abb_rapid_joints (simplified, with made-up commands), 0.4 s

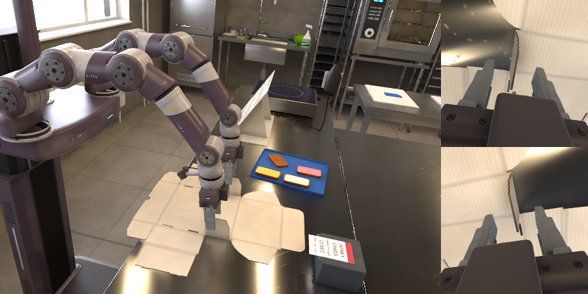R joints -6 57 17 65 6 35 0, 580 -120 75, 10 7 -99, 2 -100 -7, 56. L joints -7 58 15 68 6 33 3, 579 113 75, 11 -7 -99, 1 -100 7, 56. Torso joints 820. Base. Camera 725 -863 691, -17 87 -46, 97 24 9
T_ROB_R: MoveAbsJ [-6.0,57.0,17.3,64.8,6.2,34.7,0.0], v10, fine, tool0;
T_ROB_R: g_MoveTo 56.1;
T_ROB_L: MoveAbsJ [-6.9,57.8,14.6,67.8,6.1,32.9,2.9], v10, fine, tool0;
T_ROB_L: g_MoveTo 55.6;
Set_torso [820.3];
Set_base [0.0,0.0,0.0];

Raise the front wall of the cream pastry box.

T_ROB_R: MoveAbsJ [-10.3,42.8,26.2,83.6,-0.2,27.1,-14.3], v300, fine, tool0;
T_ROB_R: g_MoveTo 0.0;
T_ROB_L: MoveAbsJ [-11.6,53.9,17.2,74.2,-0.9,34.8,12.1], v150, fine, tool0;
T_ROB_L: g_MoveTo 93.6;
Set_base [0.1,0.0,0.0];
